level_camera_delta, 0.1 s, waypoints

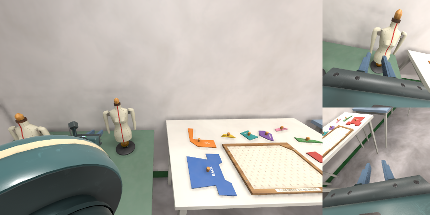R 540 421 -232, 60 58 55, 68 -1 -74, 32. L -316 410 485, -2 31 95, 100 2 1, 32. Base. Head 43 29. Camera 1425, 0 49 87, 100 0 0

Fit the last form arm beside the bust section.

R500500500500499500500 L504496487501500499500 B500500500 E497500
